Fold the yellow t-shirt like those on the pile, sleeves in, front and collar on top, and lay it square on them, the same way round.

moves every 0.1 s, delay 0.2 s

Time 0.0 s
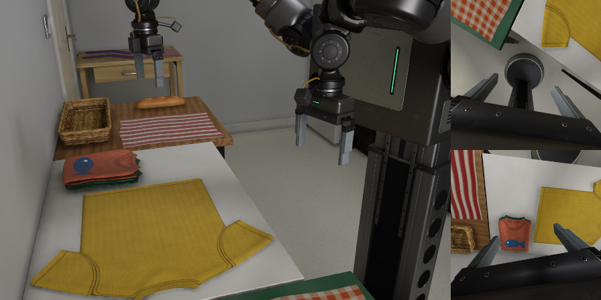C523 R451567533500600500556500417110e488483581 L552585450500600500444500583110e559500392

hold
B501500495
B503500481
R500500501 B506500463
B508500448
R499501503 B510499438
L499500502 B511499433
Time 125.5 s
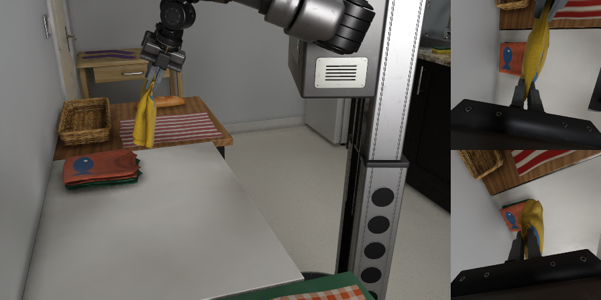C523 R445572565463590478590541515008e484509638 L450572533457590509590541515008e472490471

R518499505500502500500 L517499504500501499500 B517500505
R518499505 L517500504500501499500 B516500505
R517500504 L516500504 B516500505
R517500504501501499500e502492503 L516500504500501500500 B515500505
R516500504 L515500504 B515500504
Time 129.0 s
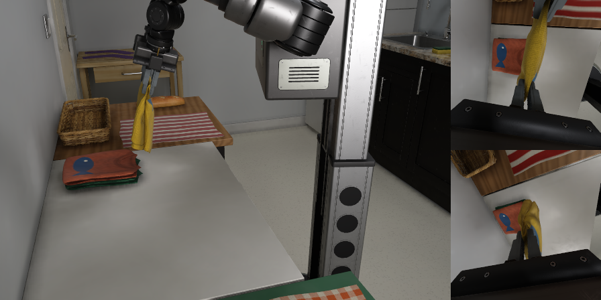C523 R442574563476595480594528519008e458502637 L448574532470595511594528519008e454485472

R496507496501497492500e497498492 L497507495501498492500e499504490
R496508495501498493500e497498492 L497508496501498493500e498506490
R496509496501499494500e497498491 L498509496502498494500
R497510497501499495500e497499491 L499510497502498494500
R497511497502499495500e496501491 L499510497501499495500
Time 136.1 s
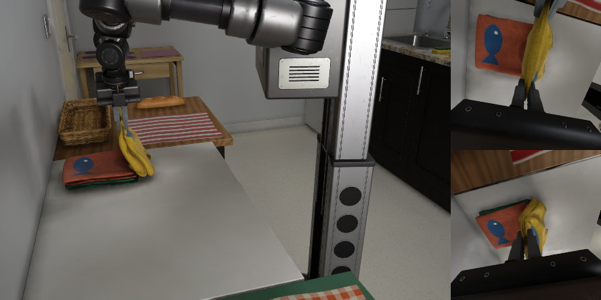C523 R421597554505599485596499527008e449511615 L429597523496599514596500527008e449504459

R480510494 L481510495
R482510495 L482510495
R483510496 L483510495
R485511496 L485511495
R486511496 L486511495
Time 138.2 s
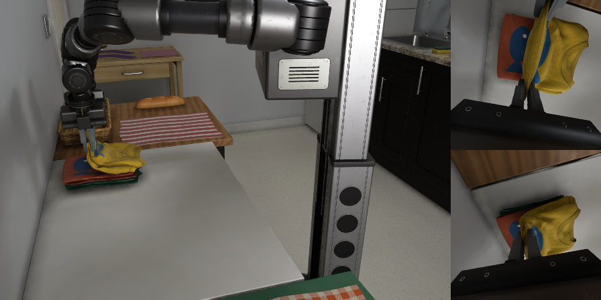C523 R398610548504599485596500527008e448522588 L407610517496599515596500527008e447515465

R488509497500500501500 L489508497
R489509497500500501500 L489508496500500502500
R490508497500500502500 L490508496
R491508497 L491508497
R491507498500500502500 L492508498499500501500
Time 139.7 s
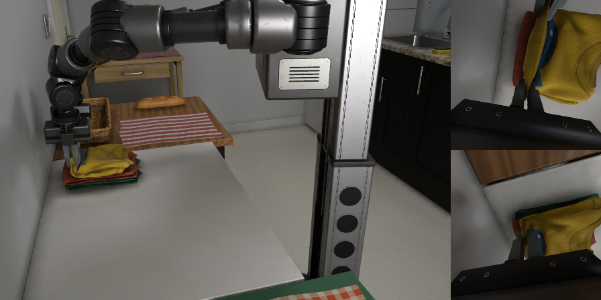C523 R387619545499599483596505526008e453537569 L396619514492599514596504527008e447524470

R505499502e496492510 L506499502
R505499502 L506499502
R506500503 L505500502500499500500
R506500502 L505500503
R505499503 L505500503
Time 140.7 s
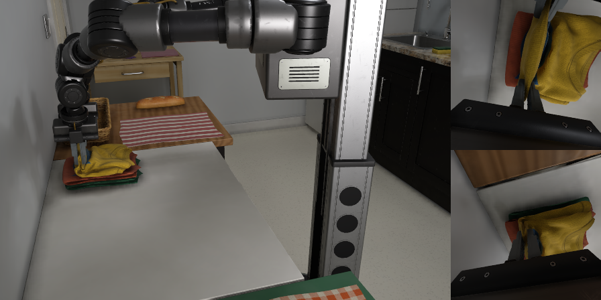C523 R392619547499599483596506526008e449529581 L400619516491599514596505527008e447522468

hold
hold
hold
hold
R503490500501500499500 L503491501
R506481501501499498500 L505481502500501499500
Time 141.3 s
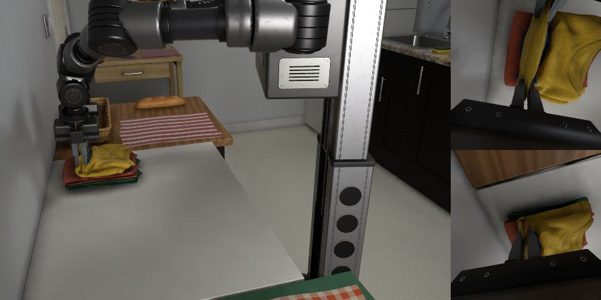C523 R392619547499599483596506526008e449529582 L401619516491599514596505527008e447521468

R508476502501499497500 L507476502500501498500
R510477503501500497500 L509477502
R511477503 L510477503501500498500
R512478503500500498500 L512478503
R514477504 L514478504
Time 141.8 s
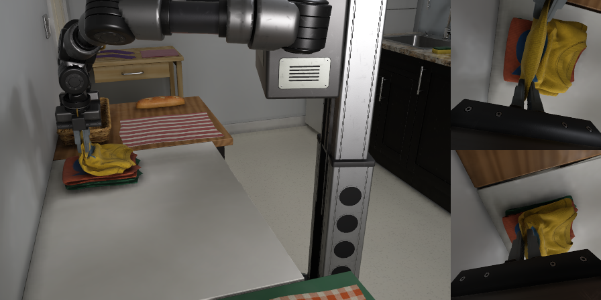C523 R396609548502599485596502527008e448522584 L404609517493599514596503526008e447515466

R516478505 L516478504500500499500
R517478505500500499500 L517478505500500498500
R517479505 L518480505
R518479505 L518479505e504481496
R518479505 L519479505
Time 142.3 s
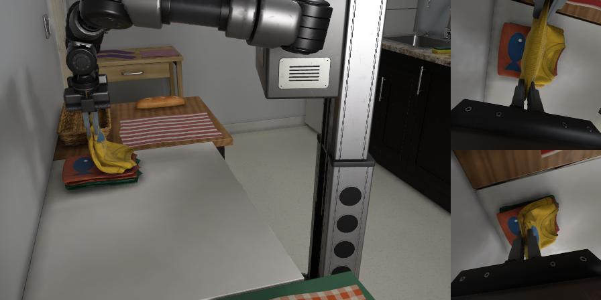C523 R403597550504599485596501527008e448512596 L412597520495599515596501526008e448507462

R520479505 L520479505
R521479506 L521480506
R522483507 L522484506
R523487507 L523488506
R524493507 L524493507
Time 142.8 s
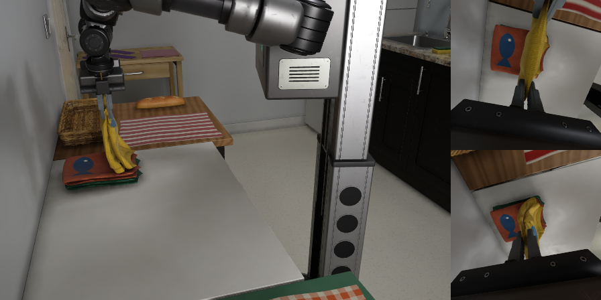C523 R414586553504599485596501527008e449504608 L422587523495599515596501526008e450498459

R525496507 L525496507
R526498507 L526498507
R525499507e504497514 L525499506
R521501506e503498510 L521501506
R517503505e502501508 L517504505
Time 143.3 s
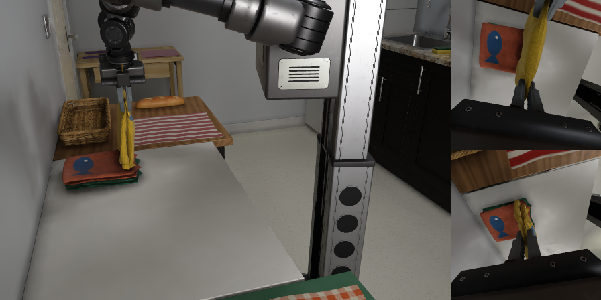C523 R427583556504599485596500527008e452502619 L436584526495599515596501527008e451496459

R513508504500500499500 L514508504
R510510503 L510510503
R506506502 L506507501
hold
R501500500
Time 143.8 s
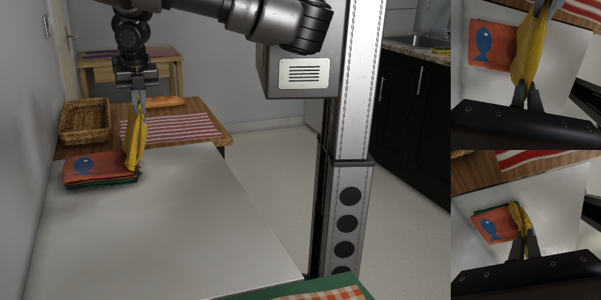C523 R434587559504599485596500527008e453503624 L443587528495599515596501526008e450497460

hold
hold
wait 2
R501498500 L501498500
R504489500 L504488501e503489500
R507480501 L507479502e505482500
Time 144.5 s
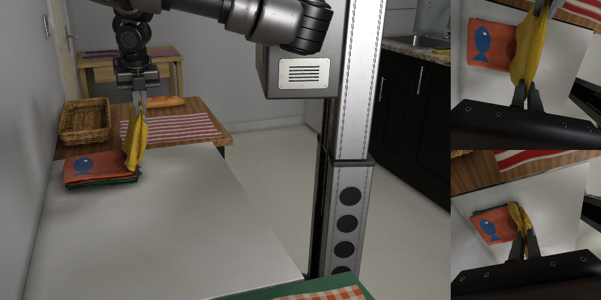C523 R435587559504599485596500527008e453503624 L443587528495599515596501526008e450498460

R510480503e506483504 L509479503500500499500e505484500
R511486503e506483505 L510485503
R511494503e504489503 L510493503
R510500503e503494503 L510500503
R509505503e502498503 L509505502
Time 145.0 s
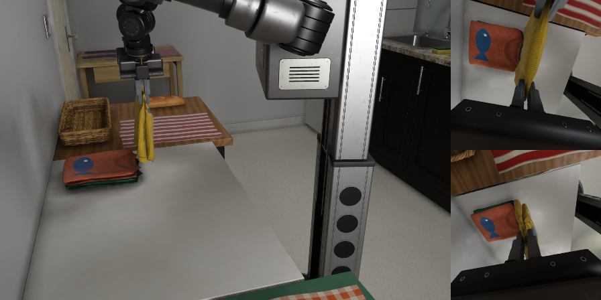C523 R438579560504599485596500527008e455497626 L447579529496599515596500527008e452491461

R507506502e500503503 L507506502
R504506501e499505501 L504506501
R501508500 L501507500
R497509499 L497509499
R494509498 L495510498
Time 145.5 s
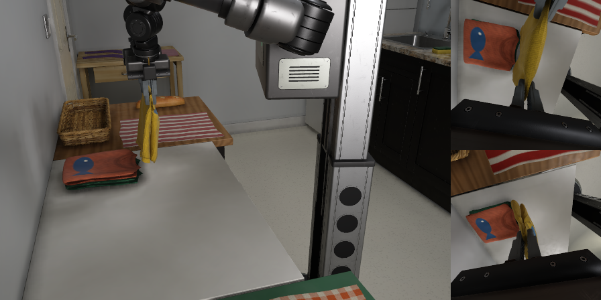C523 R442581561504599485596500527008e456496628 L451581530496599515596500527008e452492462

R492511498 L492511497
R491511497 L491511497
R494507498 L493507498
hold
hold
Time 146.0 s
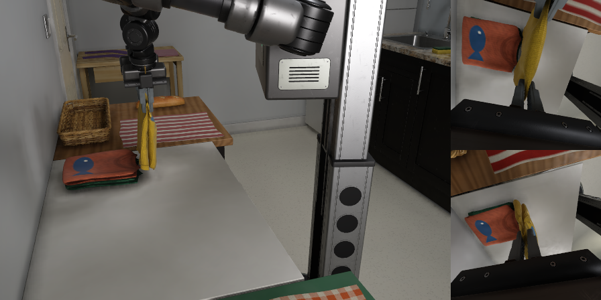C523 R439587560505599485596499527008e454500626 L448587529496599515596500526008e450497462

hold
hold
hold
hold
hold
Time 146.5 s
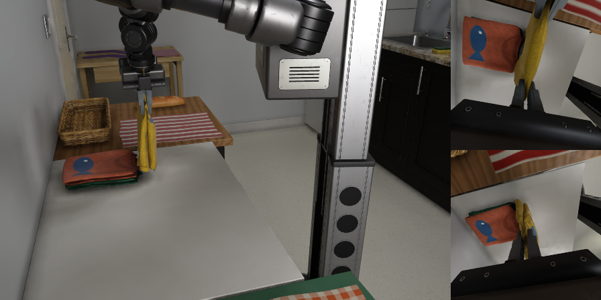C523 R439587560504599485596500527008e454501626 L447587529496599515596500527008e450497462

hold
hold
hold
hold
hold
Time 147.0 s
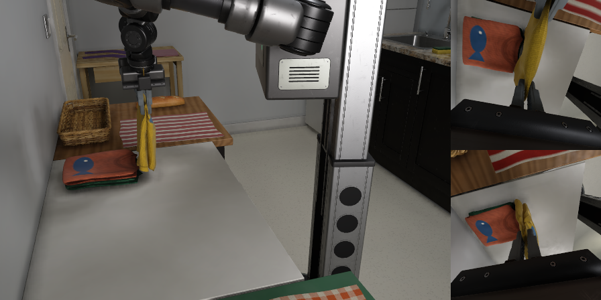C523 R439587560504599485596500527008e454501626 L447587529496599515596500526008e450497462

hold
hold
R496503499 L497503499
R492506498 L493507498
R489508497 L489509497
R487508496 L487508496
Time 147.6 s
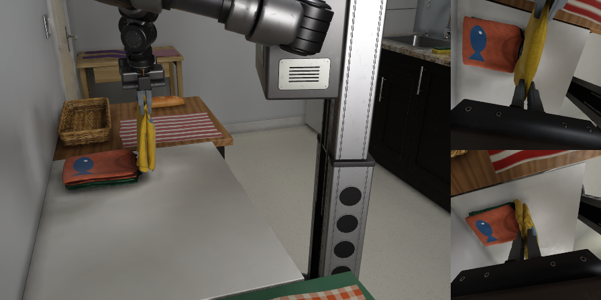C523 R438588559504599485596500527008e454501625 L446588529496599515596500526008e450497462

R484508495 L485508495
R482508495 L483508495
R481509495 L481508494
R479509495 L479509494
R478509494 L478509494
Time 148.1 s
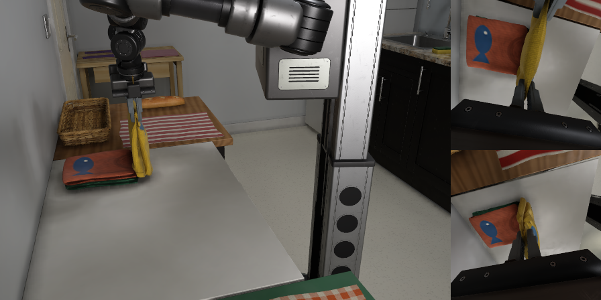C523 R431592557505599485596499527008e452504621 L439592527496599515596500526008e449501460

R478509494 L478509494e499505499
R479510494 L479510493e499504500
R479510494500500501500 L479510494
R480510494 L480510494
R482510495 L482510495
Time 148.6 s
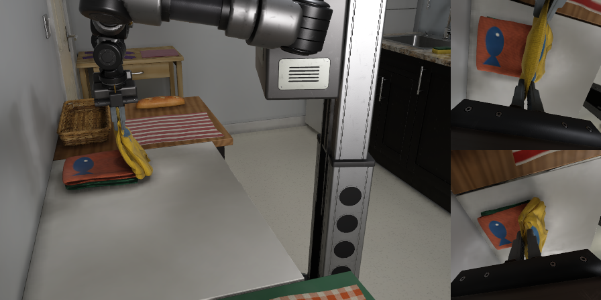C523 R419597554505599485596499527008e449508612 L428597524496599515596500526008e449505460

R483511495 L483511496
R484511495 L484511496
R484512495 L484512495
R483512496 L484513495
R482513495 L483514495
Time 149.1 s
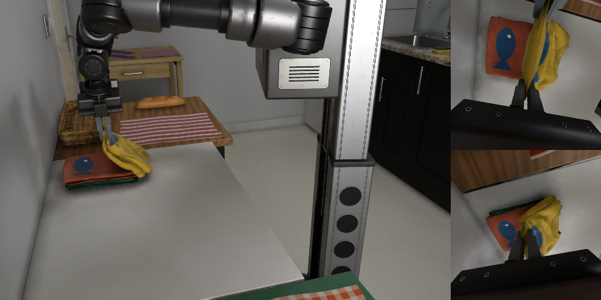C523 R409603551504599485596500527008e448513603 L418603521496599515596500526008e448510461

R482515495 L482514495
R483515495 L482515495
R484515496 L484514495
R487513496 L488513496
R489511497 L490511497500500501500
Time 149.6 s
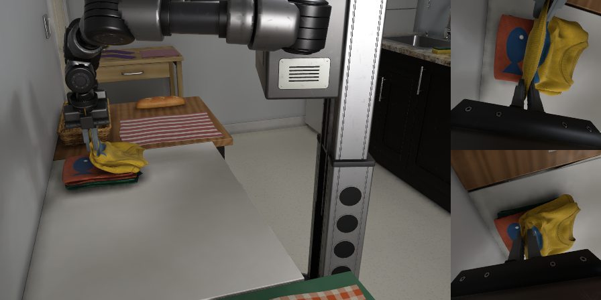C523 R400611549504599485596500527008e447520591 L408611519496599515596500526008e447516465

R491509498500500501500 L491509497
R493509498 L493508498500500501500
R495508499500500501500 L495507499
R496506499500500501500 L496507499500500501500
hold
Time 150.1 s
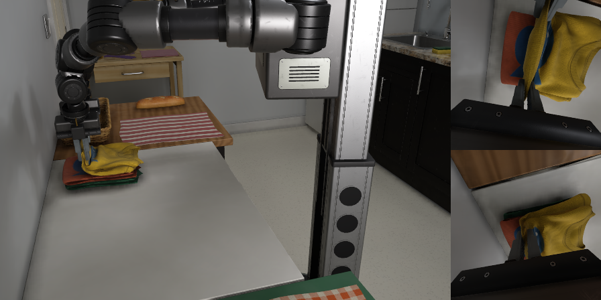C523 R394617547504599485596500527008e449528580 L403617517495599515596501526008e447521468

R499501499500500501500
hold
hold
R500499500500501500514 L499499500500499500514
R498499500500501500527 L498499499499499500527
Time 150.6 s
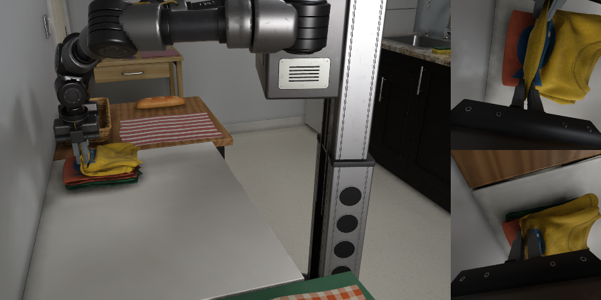C523 R393618547502599485596502527008e450530578 L402618517494599515596501526008e447522468

R496499500499500502500 L496499499499500502500
R495500498499500503525 L494499498499500504530
R494499498499500504500 L493499498499500504500
R494499498499500504505 L494499499499500504507
R493498499499500505500 L494499498499500504500
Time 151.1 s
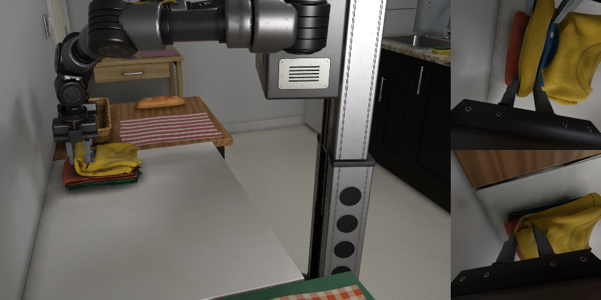C523 R392618547500599484596504526041e449530579 L400618516491599514596505527039e447522468

R494499498499500504505 L495499498499500504505e499495499
R494498498498500504500 L494499498499500504500
R494498498498500504506 L494498499499500505506
R494497499499500504500 L494498498498500505500
R495498499499500504505 L495497498498500504505
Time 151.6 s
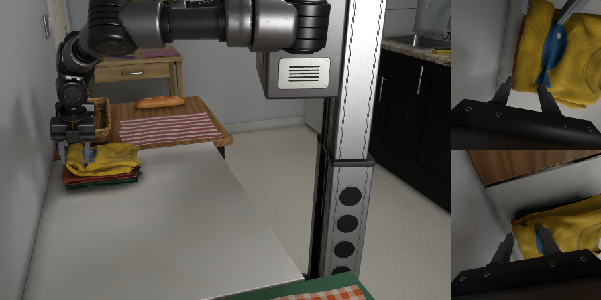C523 R388618546493598482596512526051e449529583 L397618515484598512596512527051e447521468

R495498498499500505500 L495497498499500504500
R495498498499500504500 L495498499499500504500
R497498499499500502500
L499499500
hold
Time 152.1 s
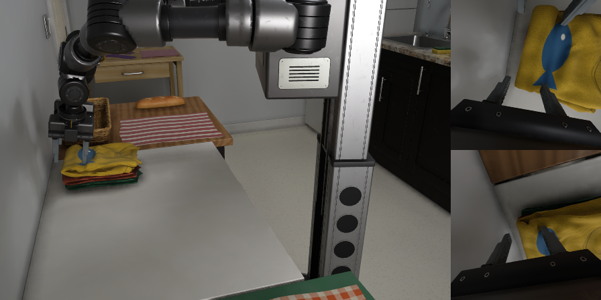C523 R385616545485597480595520526062e448528587 L394616514477597509594520526062e447520468

hold
R501500500500500500492 L501500500500500500492
R503500500501500499500 L503500500501500498500
R505499501501500497484 L505499501502500496484
R506499501501500496500 L506499501502500495500
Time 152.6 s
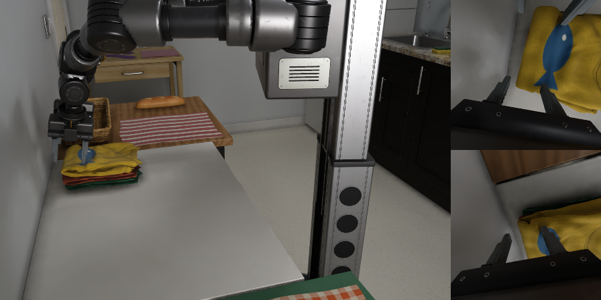C523 R385616545485597480594520526062e448528588 L394616514476597509594521526062e447519468

R505500502501500495494 L506500501501500496478
R504503501501500496500 L504502501501500497500
R503505501501499498500 L503504501501500498500
R502506501501500498500 L502506501500500498500
R502506501501500498500 L502506501500500498500
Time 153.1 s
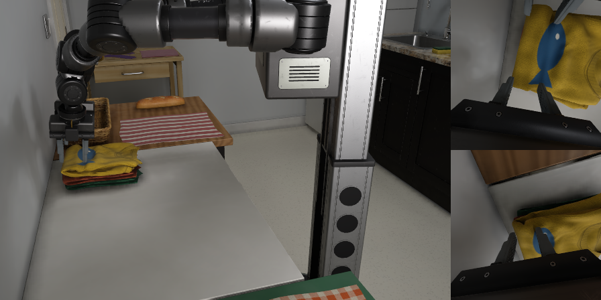C523 R388617545491598481596513526040e449528584 L396617515483598512595513527042e447520467

R502505500 L502505501501500498500
R501505500 L501505500
R501505500 L501506500
R500506500500500499500 L501506500
R500506500 L500506500
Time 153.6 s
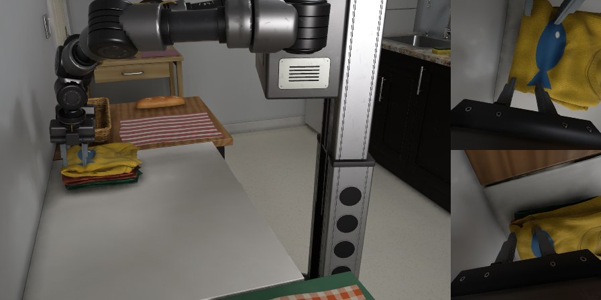C523 R388620546493598482596511526040e449531581 L397620515486598513596510527040e447522468

R500506499e500501499 L500505500
R500505501e499501502 L500506500
R500505501 L500506501
R500506500 L500506501
R500506500 L500506500
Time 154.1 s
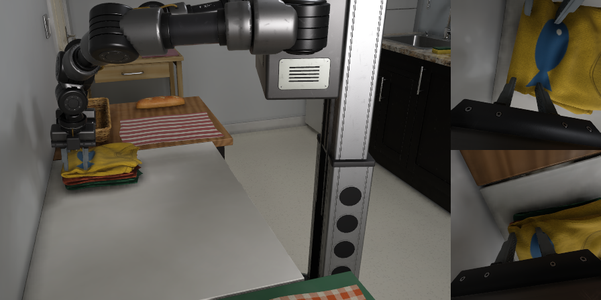C523 R389623546494598482596510526040e450533579 L397623515486598513596510527040e447525469

R500506500 L500506499
R500507500 L500506500
R500500500 L500500500
hold
hold
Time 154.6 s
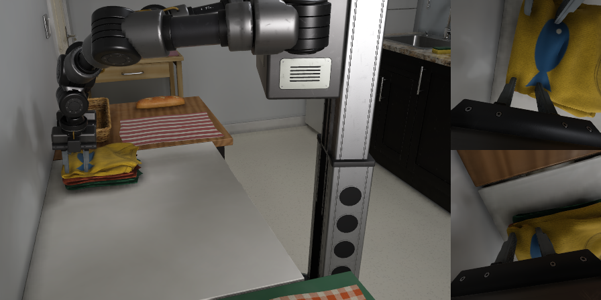C523 R389624546494598482596511526040e450535577 L397624515486598513596510527039e447527469

hold
hold
hold
R500493500 L500493500499501500500
R500485500 L500485500
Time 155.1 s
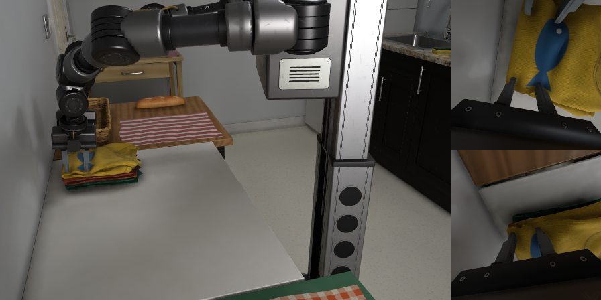C523 R389624546494598482596510526040e450534578 L397624515486598513596510527040e447526469

R500482500 L500482500
R503483500500500500503 L503482501500500500503
R509485502 L509484503500500499500
R516487505500500498506 L515487504500500498506
R523489507 L522489507500500498500
